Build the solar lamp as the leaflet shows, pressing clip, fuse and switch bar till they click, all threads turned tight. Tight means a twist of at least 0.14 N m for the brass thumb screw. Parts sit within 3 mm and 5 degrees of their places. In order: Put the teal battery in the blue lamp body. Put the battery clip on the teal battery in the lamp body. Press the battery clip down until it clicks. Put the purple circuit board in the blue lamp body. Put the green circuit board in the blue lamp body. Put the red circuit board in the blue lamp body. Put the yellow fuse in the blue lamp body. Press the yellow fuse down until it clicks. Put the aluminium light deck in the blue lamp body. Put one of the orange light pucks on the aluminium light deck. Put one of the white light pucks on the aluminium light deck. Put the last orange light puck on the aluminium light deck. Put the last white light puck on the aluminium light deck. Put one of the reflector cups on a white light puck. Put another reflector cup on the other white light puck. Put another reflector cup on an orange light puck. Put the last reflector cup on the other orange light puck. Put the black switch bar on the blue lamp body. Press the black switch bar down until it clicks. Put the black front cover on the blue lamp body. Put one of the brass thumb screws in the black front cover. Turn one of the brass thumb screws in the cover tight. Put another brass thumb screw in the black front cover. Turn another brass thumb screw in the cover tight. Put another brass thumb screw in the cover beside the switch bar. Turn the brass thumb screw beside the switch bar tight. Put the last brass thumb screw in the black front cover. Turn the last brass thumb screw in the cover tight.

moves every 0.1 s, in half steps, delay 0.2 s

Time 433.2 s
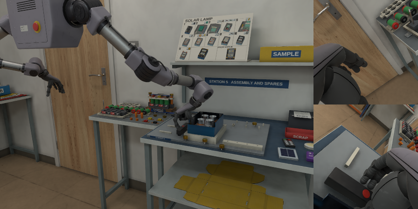C514 R533604544500600499413501549041t515518624i523575626m505575626r489540566l473538559e490523505 L333569637500600500451500413096t515512623i526395624m505394625r484394622l460398603e257500569

Rt500504500i500495500m500496500
Rt500505500i499494500m500494500
Ri499494500
Rt500505500i499494500m500494500
Rt500504500i499494500m500494500
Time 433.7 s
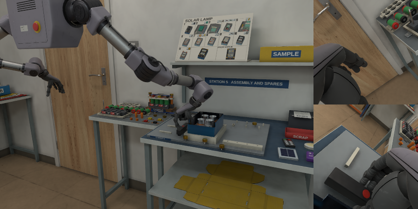C514 R533604544500600499413501549032t515523624i522569626m505570626r489540566l473538559e490523505 L333569637500600500451500413096t515512623i526395624m505394625r484394622l460398603e257500569

Rt500504500i499494500m500494500
Rt500505500i499493500m500494500
Rt500505500i499493500m500494500
Rt500500499i500498499m500496499
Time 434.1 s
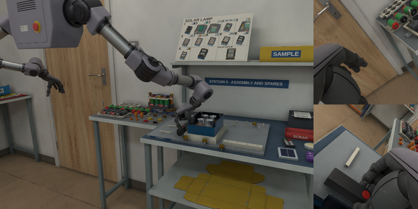C514 R533604544500600499413501549021t515527625i522563626m505563626r489540566l473538559e490523505 L333569637500600500451500413096t515512623i526395624m505394625r484394622l460398603e257500569

Rt501511497i500494497m500495497r500500499l500500499
Rt502522493i499489496m500491495r500500497l500500497
Rt503531489i499486495m500488494
Rr500500497
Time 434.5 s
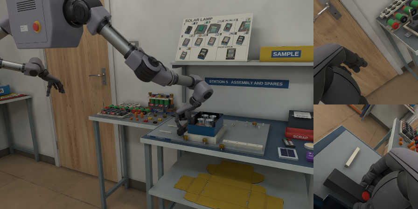C514 R534604544500600499413501549018t515527624i522561625m505561625r489540565l473538558e490523505 L333569637500600500451500413096t515512623i526395624m505394625r484394622l460398603e257500569

Ri499485494m500487494r500500497l500500498
Rl500500498
Rr500500497l500500498
Rr500501497l500501498
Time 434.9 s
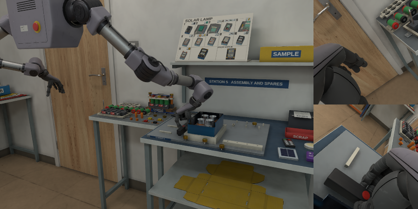C514 R533604544500600499413501549017t515528624i522561625m505561625r489540561l473538555e490523505 L333569637500600500451500413096t515512623i526395624m505394625r484394622l460398603e257500569

R500486500
R500462500r500501497l500501498
R501442498
R501434498
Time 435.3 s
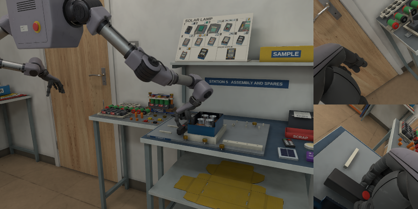C514 R533600544500600499413501549017t515529624i522561625m505561625r488541558l473539553e491522502 L333569637500600500451500413096t515512623i526395624m505394625r484394622l460398603e257500569

R500434500r500501499l500501498
R500436500
R501436498
R501436498
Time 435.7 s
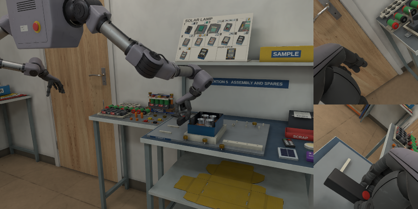C514 R533587544501600499413501549017t515529624i522561625m505561625r488542556l472540551e494515491 L333569637500600500451500413096t515512623i526395624m505394625r484394622l460398603e256500570

R500448500
R500474500
hold
hold
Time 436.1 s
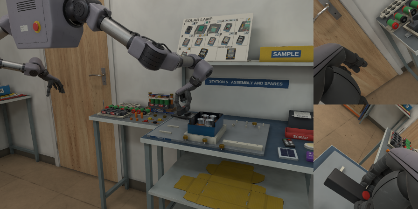C514 R534577544501600499413501549017t515529624i522561625m505561625r488542556l472540551e497508486 L333569637500600500451500413096t515512623i526395624m505394625r484394622l460398603e257500569

R500500500
B498497500
B494489500
B487478500
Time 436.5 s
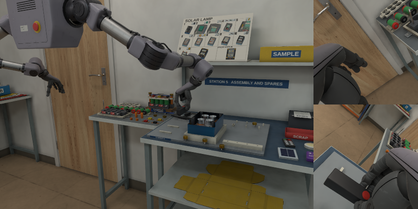C514 R534577544500600499413501549017t515529624i522561625m505561625r488542556l472540551e497508485 L333569637500600500451500413096t515512623i526395624m505394625r484394622l460398603e257500569

B479466500
B473456500
B469449500
B467445500
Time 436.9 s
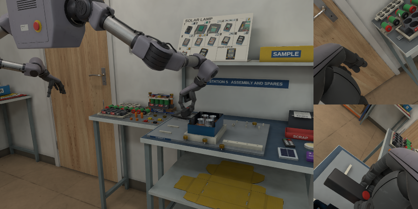C514 R540577531500600499413501549017t515529624i522561625m505561625r488542556l472540551e504508473 L340569625500600500451500413096t515512623i526395624m505394625r484394622l460398603e264499557

B466443500
B466445500
B470450500
B474458500
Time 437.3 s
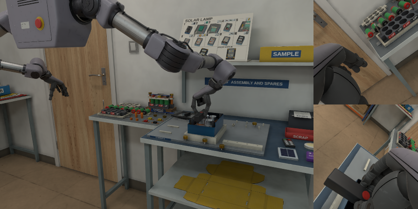C514 R554577507500600499413501549017t515529624i522561625m505561625r488542556l472540551e517508450 L353569601500600500451500413096t515512623i526395624m505394625r484394622l460398603e277500533

B480468500
B488480500
B495491500
hold
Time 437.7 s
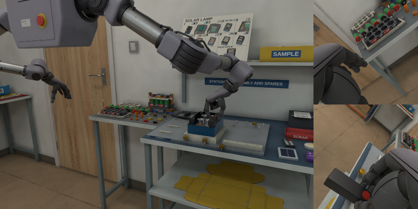C514 R562577492500600499413501549017t515529624i522561625m505561625r488542556l472540551e525508435 L361569586500600500451500413096t515512623i526395624m505394625r484394622l460398603e285500518

hold
hold
hold
hold
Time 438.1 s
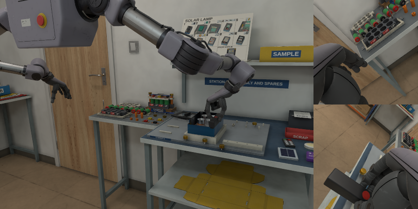C514 R562577493500600499413501549017t515529624i522561625m505561625r488542556l472540551e526508435 L361569586500600500451500413096t515512623i526395624m505394625r484394622l460398603e285500518

R496500507500514500500
R492500516500530500500
R491500518500538500500
R491500518500538500500
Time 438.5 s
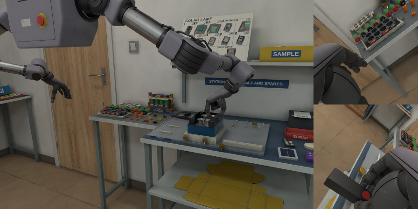C514 R561577494500600499418501557017t515529624i522561625m505561625r488542556l472540551e526507432 L362569586500600500451500413096t515512623i526395624m505394625r484394622l460398603e285500518

R491500518501538498500
R490500520501538498500
R491500518502536501500
R493500519502536501500
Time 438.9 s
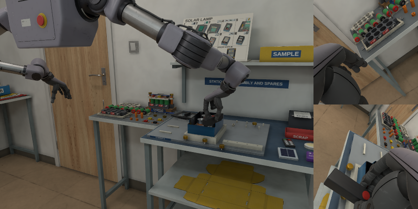C514 R560577498501600498436502577017t515529624i522561625m505561625r488542556l472540551e526502426 L362569586500600500451500413096t515512623i526395624m505394625r484394622l460398603e285500518

R493502519501538498500
R491502518501538498500
R491500518500536500500
R491500518500536500500
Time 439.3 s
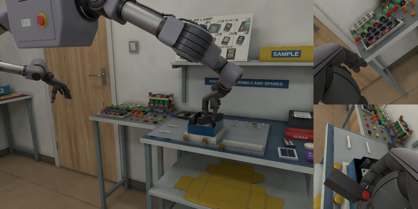C514 R558577501500600499459501591017t515529624i522561625m505561625r488542556l472540551e526498421 L362569586500600500451500413096t515512623i526395624m505394625r484394622l460398603e285500518

R492500521501538498500
R491500518501538498500
R490500520500538500500
R490502520500536500500
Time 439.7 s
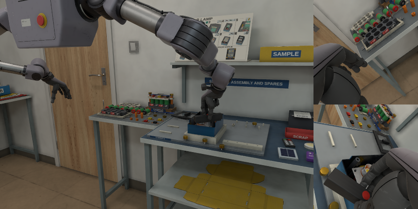C514 R556577505501600498485502599017t515529624i522561625m505561625r488542556l472540551e524497418 L362569586500600500451500413096t515512623i526395624m505394625r484394622l460398603e285500518

R490502520500538500500
R491500518500538500500
R491500518501538498500
R493500519499538497500
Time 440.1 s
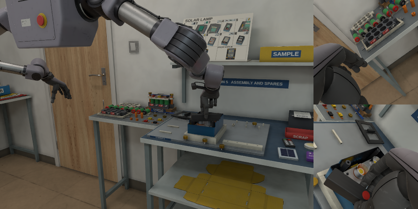C514 R554577509500600498511502599017t515529624i522561625m505561625r488542556l472540551e518504417 L362569586500600500451500413096t515512623i526395624m505394625r484394622l460398603e285500518

R490500520500538500500
R492502521500538500500
R494516517501532498500
R493528514499528497500
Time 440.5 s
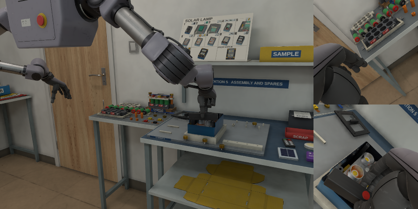C514 R552578513499600498537502593017t515529624i522561625m505561625r488542556l472540551e509516419 L362569586500600500451500413096t515512623i526395624m505394625r484394622l460398603e285500518

R494524508498516499500
R498510504500506500500
hold
hold
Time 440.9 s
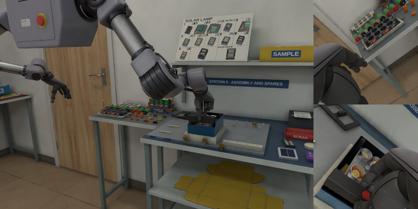C514 R551582515500600498549502587017t515529624i522561625m505561625r488542556l472540551e501525423 L361569586500600500451500413096t515512623i526395624m505394625r484394622l460398603e285500518

hold
R500502500502498501500
R500502500503498504500t504529489m500488495r500501500
R501502498501498503500
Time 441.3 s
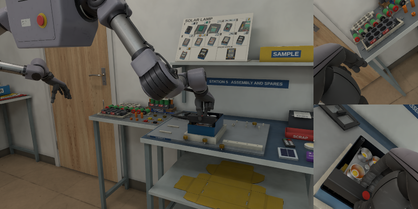C514 R552582515500600499549501587017t515529624i522561625m505561625r488542556l472540551e501525423 L362569586500600500451500413096t515512623i526395624m505394625r484394622l460398603e285500518

R500502500
R498506499
R497508501
R499510502
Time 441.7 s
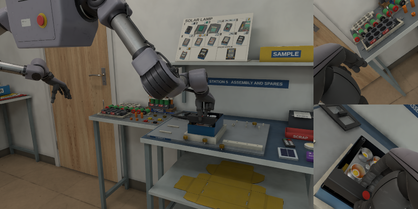C514 R552583515499600499548502588017t515529624i522561625m505561625r488543556l472540551e502525423 L362569586500600500451500413096t515512623i526395624m505394625r484394622l460398603e285500518

R503510504
R502510501
R500510500
R500510500
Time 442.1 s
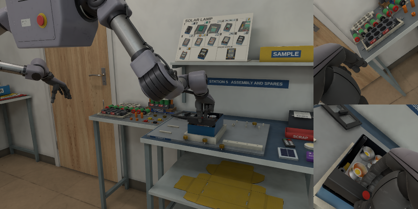C514 R552585515499600499548502588017t515529624i522561625m505561625r488543556l472540551e500526424 L362569586500600500451500413096t515512623i526395624m505394625r484394622l460398603e285500518

R500510500
R500498500
R500492500
hold
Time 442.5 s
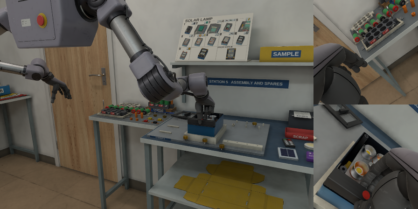C514 R551586515498600499548502588017t515529624i522561625m505561626r488543556l472540551e500527425 L361569586500600500451500413096t515512623i526395624m505394625r484394622l460398603e285500518

hold
hold
hold
R500494500
